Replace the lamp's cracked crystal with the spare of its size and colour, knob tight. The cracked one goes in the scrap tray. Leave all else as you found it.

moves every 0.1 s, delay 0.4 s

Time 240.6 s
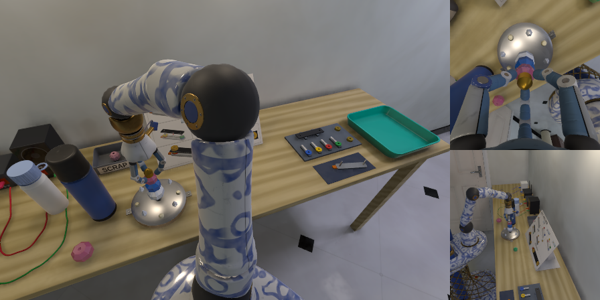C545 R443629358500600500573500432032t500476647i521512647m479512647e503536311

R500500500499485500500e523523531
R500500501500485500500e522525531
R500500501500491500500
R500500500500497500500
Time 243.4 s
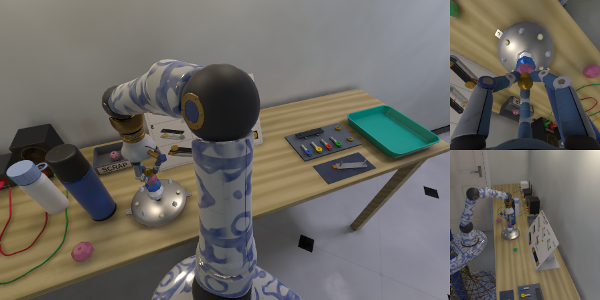C545 R443629358500600500401500483020t500483647i516509646m484510647e499535308

R500499500500555501500
R500499500500556501500
R500499500500555501500
R500499500500555501500
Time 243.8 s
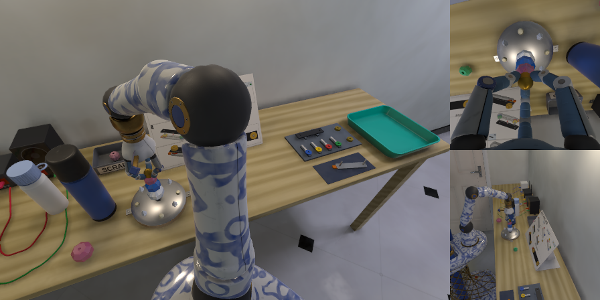C545 R443629358501600500414501552020t500483647i516509646m485510646e496534306

R500499500500555500500
R500499501500555500500
R500499501500556500500i480487487m521488487
R500499501501555501500e499500499
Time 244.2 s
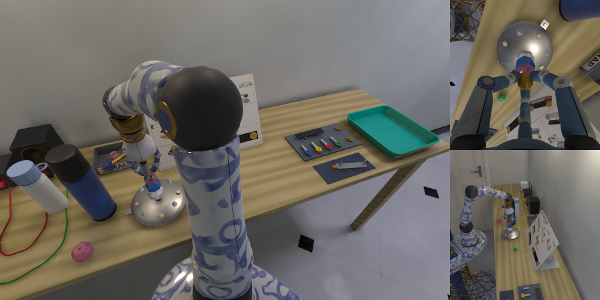C545 R443629358500600500479500598020t500483647i516509646m485509646e494534303

R500499501501555501500
R500499501500555501500
R500499501500555500500
R500499501500555500500
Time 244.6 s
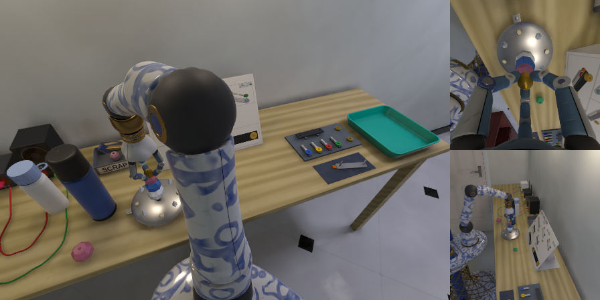C545 R443629358500600499556500583020t500483647i516509646m485509646e493533303

R500499502500554500500
R500499502500551501500
R500499502500546500500
R501499501501535500500
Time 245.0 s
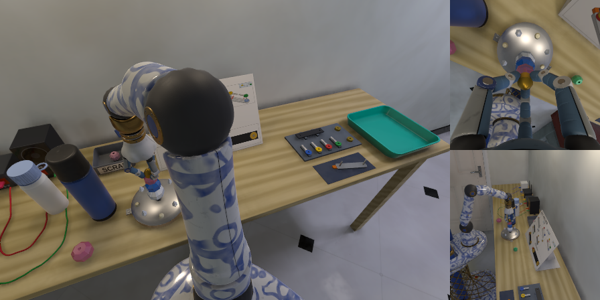C545 R443629358500600500599500516020t500483647i516509646m485510646e492533302

R501499501501524500500
R501499501500515500500
R501499502500509500500e496500498
R501499501500505500500
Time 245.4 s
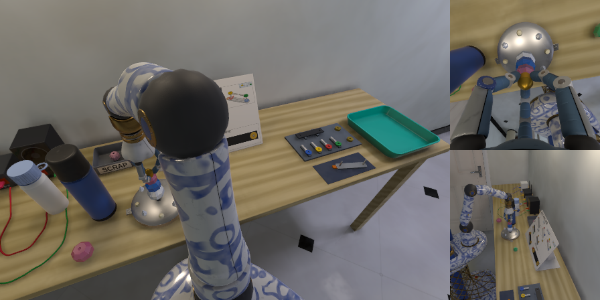C545 R443629358500600500583500444020t500483647i516509646m484510647e491533301

R501499501500503500500e494500495
R501499501500503500500e492500495
R501499501500503500500e493500495
hold
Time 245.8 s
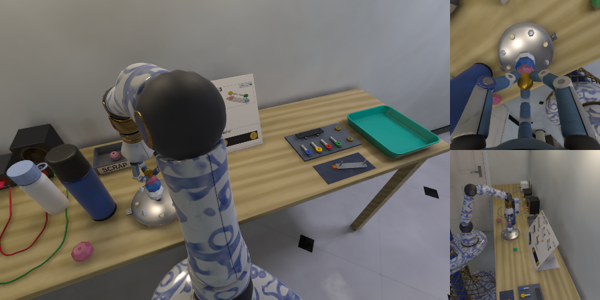C545 R443629358500600500572500431020t500483647i516509646m484510647e490533300

hold
hold
R500500500500500500500
hold
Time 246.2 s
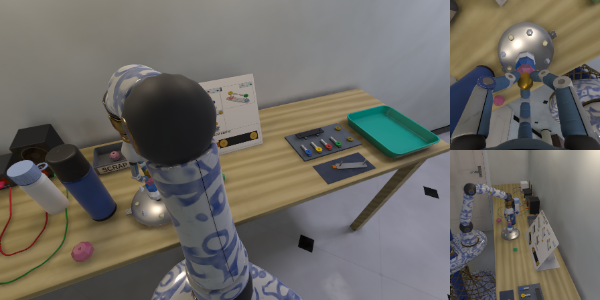C545 R443629358500600500569500427020t500483647i516509646m484510647e487533298

hold
hold
R501499501t500510495i487492493m513492493
R501499501500499500500t500502499i498498499m502499499
R501499501500497500500t500499500i501500500m499500500
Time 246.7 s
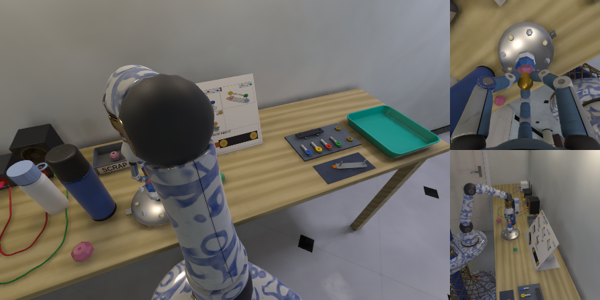C545 R443629358500600500569500427020t500483647i516509646m484510647e487533298

R501499501500494499500t500499500i501501500m499501500
R500500501500486499500t500498500i502501500m499501500
R500500500500476500500t500498500i502501500m499501500
R500500500500464500500t500495500i504502500m497502499
R500499500501456500500
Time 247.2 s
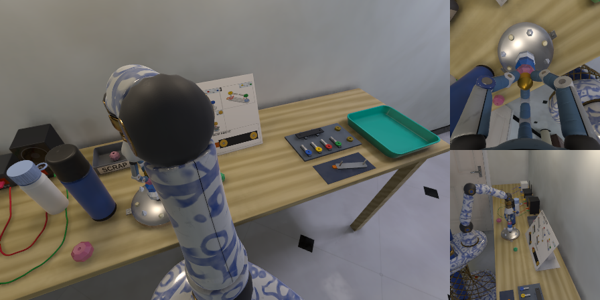C545 R443629358500600500572500430024t500481647i517510647m482511647e487533298

R500500500501453500500i502501500
R500500499500452500500i501500500m499500500
R500500499500452499500
R500500500500452499500
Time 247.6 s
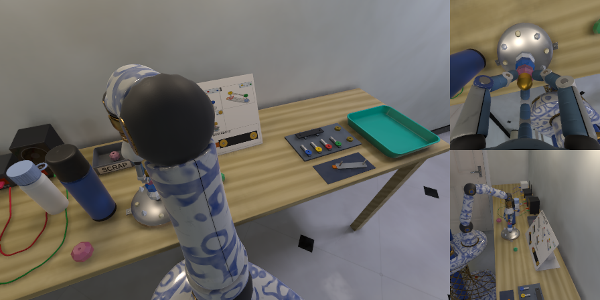C545 R443629358500600500598500481032t500476647i520512647m479512646e487533298

R501500500500452499500
R500499500500452500500
R500499500500453500500
R500500500500453500500
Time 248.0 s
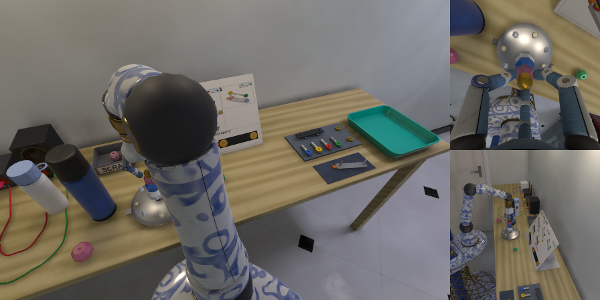C545 R443629358500600500587500549033t500475647i521512647m478512646e488533299

R500500500500456499500
R500500500500461499500
R500500500500475500500
R500500500
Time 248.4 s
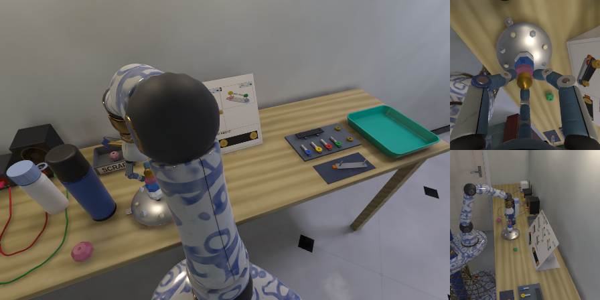C545 R443629358500600500536500593033t500475647i521512647m478512646e489533299

hold
hold
R500500500500502500500t500506500i496498500m504498500
R500500500500505500500
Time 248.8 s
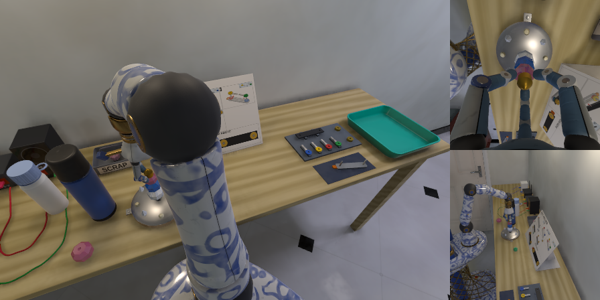C545 R443629358500600500507500600033t500475647i521512647m478512646e489533299

R500500500500509500500t500506500i496498500m504498500
R500500500500514500500t500501499i496497500m504498500
R500499500500523500500i496497500m504498500
R500500500500532500500i499500500m504497500
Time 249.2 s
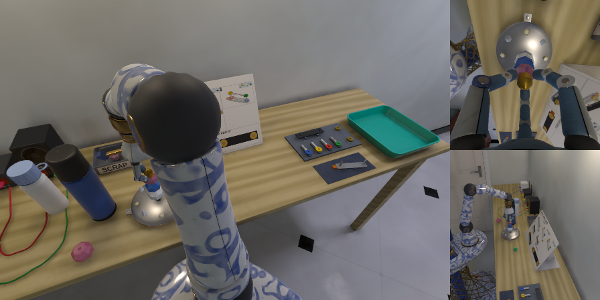C545 R443629358500600500510500599027t500479647i519511647m481511646e489533299

R500500500500535501500t500508497i492496496m506496496
R500500500500534501500t500515494i485492491m514491491
R500500500500533500500t500519491i479489487m519488487
R500499501500532500500
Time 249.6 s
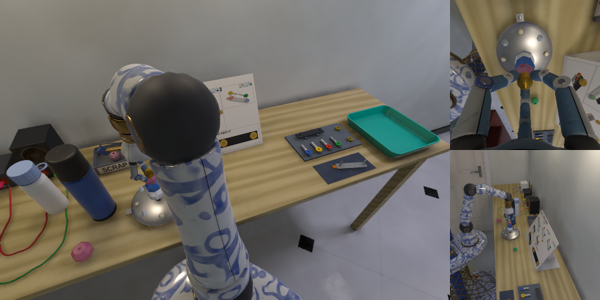C545 R443629358500600500548500588023t500479647i517509647m484510647e488533299

R500499501500532500500t500517492i479490488
R501499500500533501500i479491488m518486488
R501499500500533501500
R501499500500532500500t500514494i482493491m515487491
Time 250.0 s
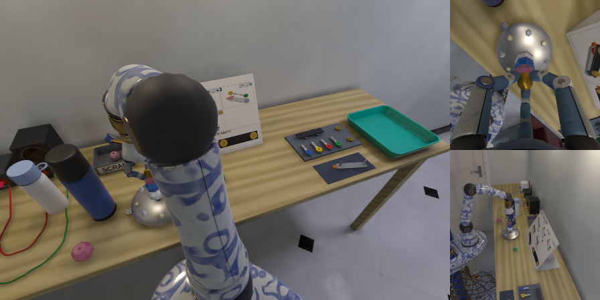C545 R443629358500600500583500556020t500482646i516507646m485510646e488533299

R500499500500532500500t500512495i483495492m512488492
R500499500500533500500t500514494i481494491m514487491
R500499500500533500500t500516492i479493488m516485489
R500499500500531500500i477493488
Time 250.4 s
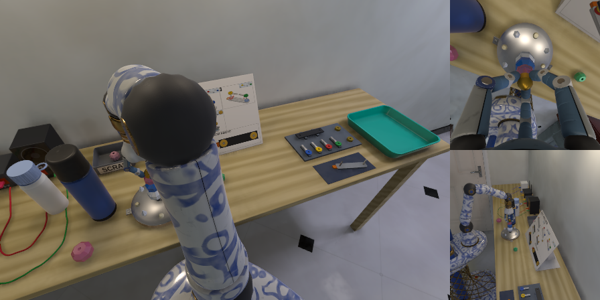C545 R443629358500600500599500511020t500482646i516507646m485511646e488533298

R501499500500524500500i476494487m516483488
R501499500500516500500i476496487m515482488
R501499500500512500500
R500500500500498500500i475497488m514481489
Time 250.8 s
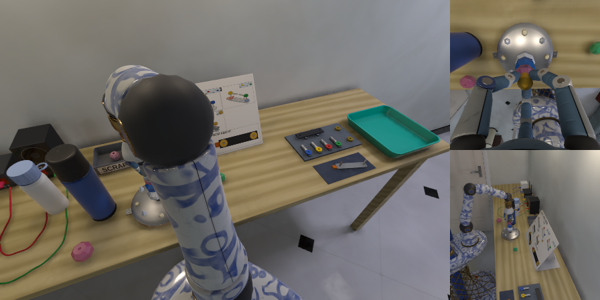C545 R443629358500600500596500471019t500483646i517506646m487512646e487533298

hold
Ri475498488
Rm514481488
hold
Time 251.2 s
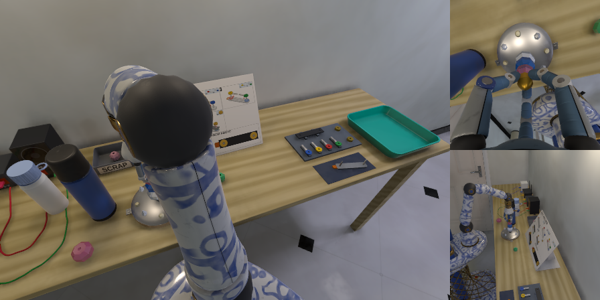C545 R443629358500600500591500458019t500483646i517505646m487512646e487533298

Rt500511495i482497492m511487492
R500499500t500503499i494500498m503496498
Rt500499500i501500500m499500500
Rt500499500i501501500m499500500
R500499500t500498500i501501500m498500500
Rt500498500i501502500m498500500
R501497500t500494500i505505500m494502500
R501489499502500502500t500489500i509508500m489504500
R501479498505500504500t500484500i513510500m485506500
R504466495508500505500i510508500
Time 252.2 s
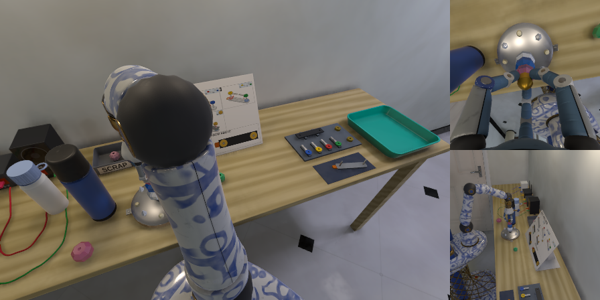C545 R443629358500600500592500461024t500480647i519507646m484513646e487533298

R507458491509500506500
R511458485509500507500
R514463481509500507500
R512473484507500505500
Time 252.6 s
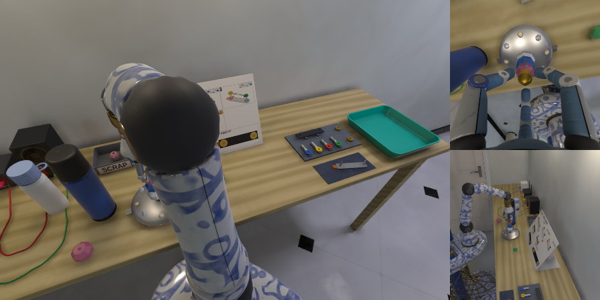C545 R443623358497600505592505461050t500466647i529515647m472517646e492531291

R508483490504500503500
R503492496
hold
hold
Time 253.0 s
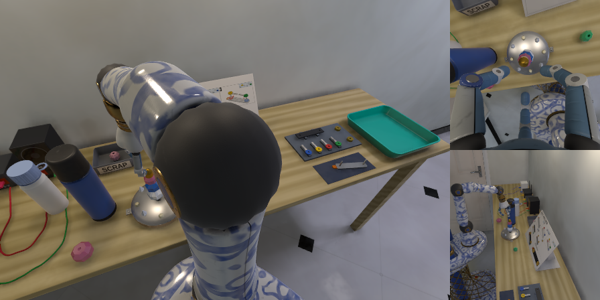C545 R447606352486597519591520463059t500462647i533518646m468519646e505530275

hold
hold
hold
hold
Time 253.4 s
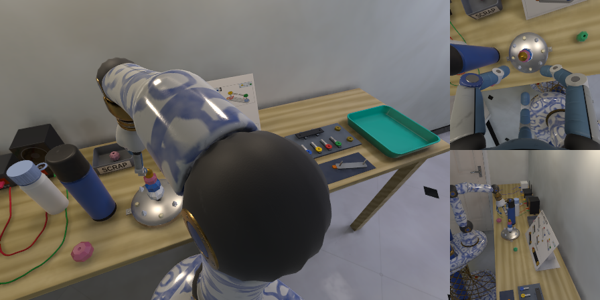C545 R449603350485597521590522463059t500462647i533519646m468519646e507530272

hold
hold
hold
hold
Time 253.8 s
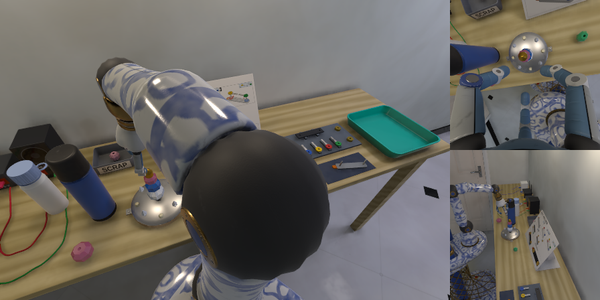C545 R449603350485597521590522463059t500462647i533519646m468519646e507530272

hold
hold
hold
hold
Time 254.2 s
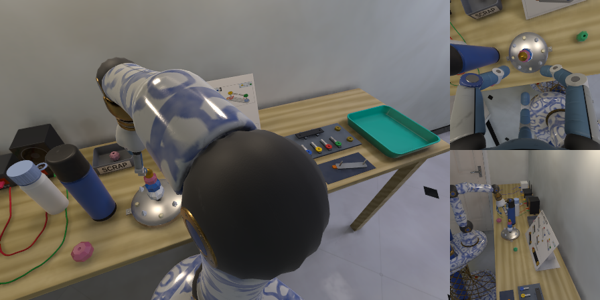C545 R449603350485597521590522463059t500462647i533519646m468519646e507530272

done
